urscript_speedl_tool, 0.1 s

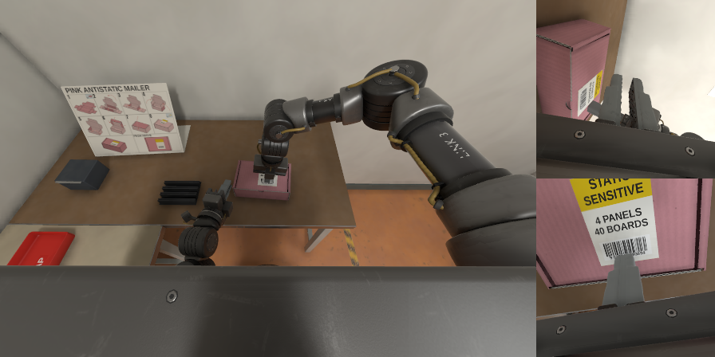R -1 595 370, -10 99 5, 99 10 -7, 0. L -136 535 308, 18 27 94, 2 -96 27, 10. Base. Head 0 58. Camera 1497, 0 85 53, 100 0 0

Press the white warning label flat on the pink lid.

speedl(in_tool([0.010, 0.078, -0.077, 0.00, 0.00, 0.00]), a=5) # right
rq_move(255) # right
speedl(in_tool([0.000, 0.000, 0.000, 0.00, 0.00, 0.00]), a=5) # left
rq_move(231) # left
set_base([0.000, 0.000, 0.00])
set_head([0.00, 0.00])
